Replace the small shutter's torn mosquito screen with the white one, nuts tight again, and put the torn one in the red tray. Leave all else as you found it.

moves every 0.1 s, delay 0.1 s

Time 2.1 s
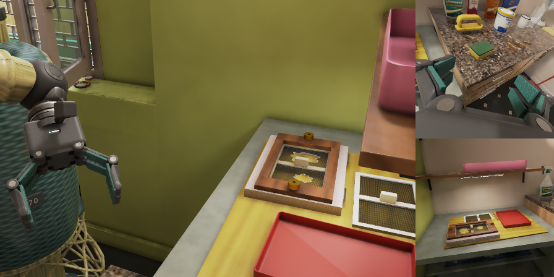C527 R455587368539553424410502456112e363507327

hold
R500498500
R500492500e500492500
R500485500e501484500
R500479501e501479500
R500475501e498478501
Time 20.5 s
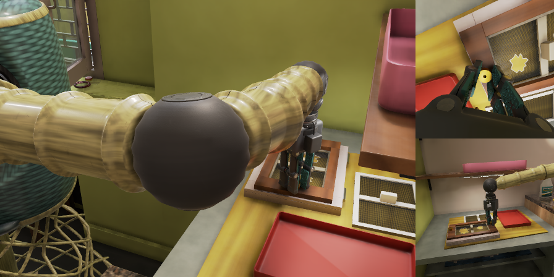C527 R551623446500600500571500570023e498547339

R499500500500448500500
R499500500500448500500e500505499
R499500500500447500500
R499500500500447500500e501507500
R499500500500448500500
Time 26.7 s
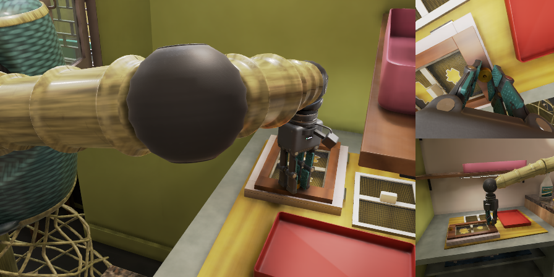C527 R551623446500600500419500442025e497536342

R500499500500448500500
R500499501500448500500
R500499501500448500500
R500499501500447500500e501508498
R500499502500447500500
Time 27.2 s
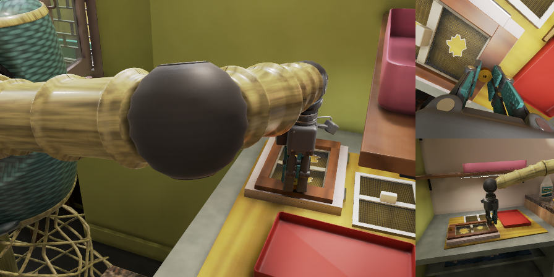C527 R551623446500600500503500400025e498539341

R500499502500448500500
R500499502500448500500e501508498
R500499502500447500500
R500500501500447500500
R499500501500447500500e500507498
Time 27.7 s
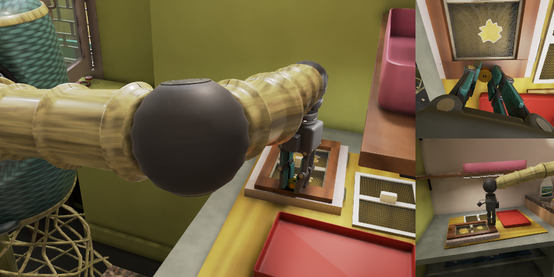C527 R551623446500600500585500447025e498543340

R499500501500448500500
R499500501500448500500
R499500500500447500500e500506498
R499500500500447500500
R499500500500448500500
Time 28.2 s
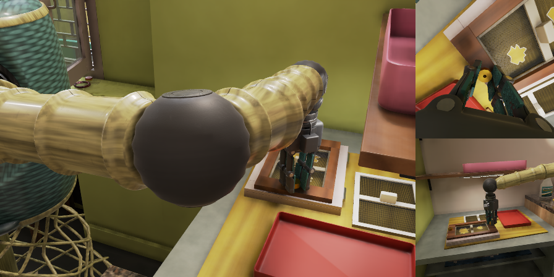C527 R551623446500600500591500541025e498546339

R499500500500448500500e500507498
R499500500500448500500
R499500500500447500500
R499500500500447500500e500504499
R499500500500447500500
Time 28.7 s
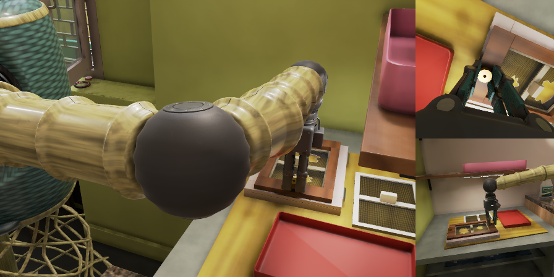C527 R551623446500600500517500599025e498549339

R499500499500448500500e501507500
R499500499499448500500
R499500499499450500500
R499500499499467500500
R499500499499487500500
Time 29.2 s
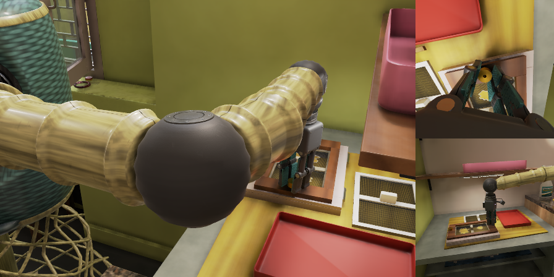C527 R551623446500600500429500570025e498551338

hold
hold
R500500499499500500511
hold
hold
